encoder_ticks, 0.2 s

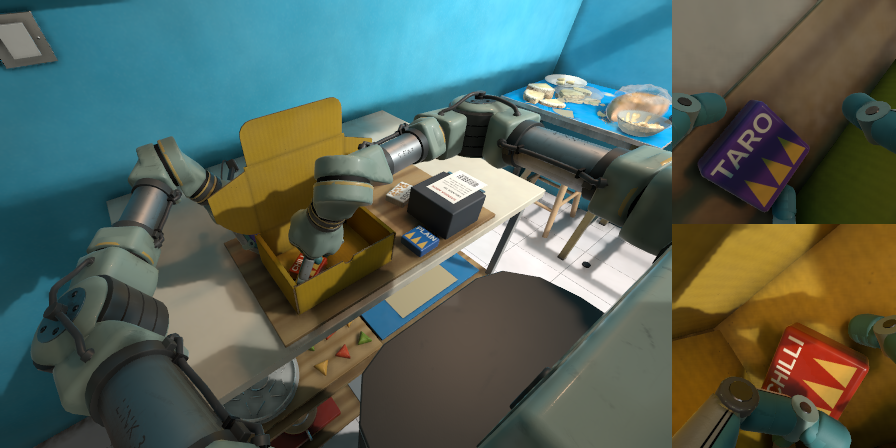R joints 85 13 -90 110 -151 101 44, 493 49 42, 39 16 -91, -83 -35 -42, 75, tips 0 29 103, 47 27 146, -47 27 147. L joints 75 21 -65 58 -112 100 -96, 617 62 41, -8 -57 -82, -11 -81 58, 84, tips 0 50 147, 43 -25 147, -43 -25 147. Torso joints 285. Base. Camera 110 213 503, 62 -40 -67, -56 -83 -3
3016,2196,1022,3304,331,3201,2552,75,0,29,103,47,27,146,-47,27,147,2898,2285,1308,2709,779,3184,957,84,0,50,147,43,-25,147,-43,-25,147,285,0,0,2048

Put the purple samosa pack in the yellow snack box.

3030,2196,1030,3309,343,3211,2549,75,0,28,102,47,27,146,-47,27,146,2897,2288,1308,2711,779,3183,957,61,0,39,147,34,-19,147,-34,-19,147,285,0,0,2048
